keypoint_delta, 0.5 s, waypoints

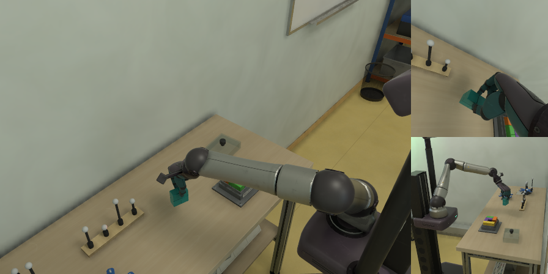R -94 867 803, -1 100 0, -50 0 86, 11, tips 15 28 124, 15 65 125, 7 44 64, -10 41 57, -21 40 52. Base. Camera 1008, 0 63 78, 100 1 0

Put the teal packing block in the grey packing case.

R626499599482501508521501493t501518495i503483495m500500499r499502499l500501499 B500500500
